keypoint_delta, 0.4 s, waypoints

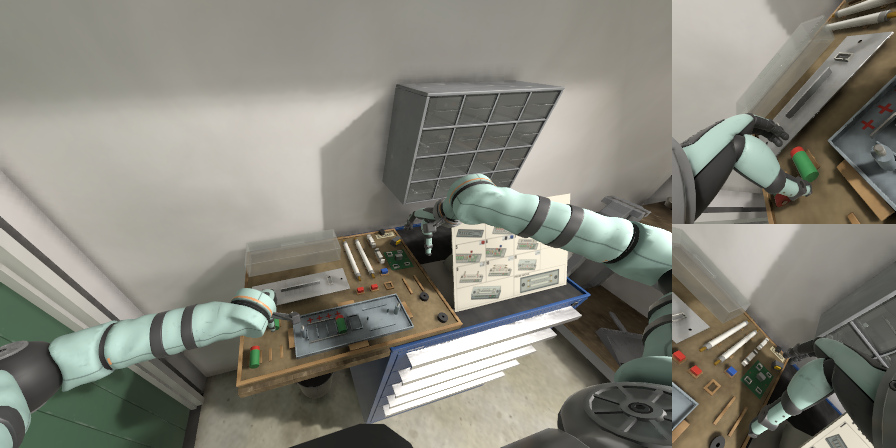R 214 393 437, 0 100 0, -24 0 97, 81, tips 13 -10 103, 20 89 104, 5 90 105. L -168 552 315, 0 100 0, 24 0 -97, 59, tips 12 -3 105, 20 -75 105, 6 -75 105. Base. Head -14 38. Camera 1581, 0 62 78, 100 0 0

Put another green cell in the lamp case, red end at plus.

R500500500 L500510499501500505503500496t500498500i500504500m500504500 B500501500
